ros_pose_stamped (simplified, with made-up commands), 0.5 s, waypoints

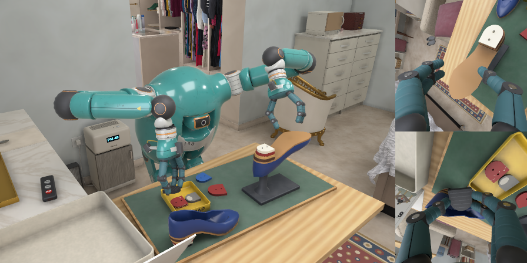R 501 -322 142, 26 -5 -96, -54 82 -19, 38, tips 0 -28 146, 12 27 146, -12 26 146. L 546 95 269, 56 -17 -81, -79 -39 -47, 63, tips 0 41 146, 12 -40 146, -12 -40 146. Base. Camera 1179 -671 665, -76 49 -41, 54 84 0
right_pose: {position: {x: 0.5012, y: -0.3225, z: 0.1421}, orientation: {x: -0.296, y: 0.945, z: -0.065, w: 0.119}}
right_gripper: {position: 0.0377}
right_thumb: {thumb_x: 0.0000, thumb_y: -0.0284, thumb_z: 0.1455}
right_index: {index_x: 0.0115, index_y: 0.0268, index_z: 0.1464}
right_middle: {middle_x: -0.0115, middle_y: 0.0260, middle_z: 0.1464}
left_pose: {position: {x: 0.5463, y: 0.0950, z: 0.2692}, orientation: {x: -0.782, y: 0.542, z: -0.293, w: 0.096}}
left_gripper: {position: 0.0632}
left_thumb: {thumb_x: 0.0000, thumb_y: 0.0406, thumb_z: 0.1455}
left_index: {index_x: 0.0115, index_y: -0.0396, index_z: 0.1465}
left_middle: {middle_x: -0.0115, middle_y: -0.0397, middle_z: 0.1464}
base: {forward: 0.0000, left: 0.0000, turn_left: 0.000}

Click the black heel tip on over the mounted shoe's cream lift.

right_pose: {position: {x: 0.5124, y: -0.2378, z: 0.1901}, orientation: {x: 0.031, y: 0.970, z: 0.006, w: 0.241}}
right_gripper: {position: 0.0227}
right_thumb: {thumb_x: 0.0000, thumb_y: -0.0203, thumb_z: 0.1438}
right_index: {index_x: 0.0115, index_y: 0.0202, index_z: 0.1447}
right_middle: {middle_x: -0.0115, middle_y: 0.0216, middle_z: 0.1454}
left_pose: {position: {x: 0.5467, y: 0.1924, z: 0.2620}, orientation: {x: -0.865, y: 0.382, z: -0.307, w: 0.107}}
left_gripper: {position: 0.0633}
left_thumb: {thumb_x: 0.0000, thumb_y: 0.0409, thumb_z: 0.1455}
left_middle: {middle_x: -0.0115, middle_y: -0.0401, middle_z: 0.1464}
